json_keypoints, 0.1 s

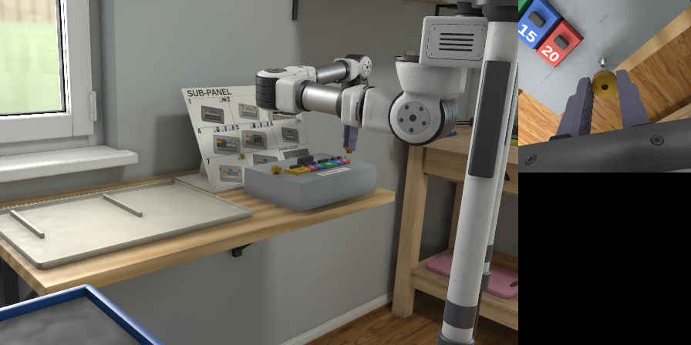R 512 -433 117, 1 2 -100, 66 -75 -1, 25. Base. Camera 58 1035 407, 44 -87 -24, -89 -46 4
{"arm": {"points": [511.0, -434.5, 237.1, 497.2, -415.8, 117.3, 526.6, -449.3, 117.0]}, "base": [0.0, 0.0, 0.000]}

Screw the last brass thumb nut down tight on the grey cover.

{"arm": {"points": [517.0, -429.4, 238.1, 511.3, -420.0, 118.2, 524.5, -435.0, 118.0]}, "base": [0.2, -0.1, 0.000]}
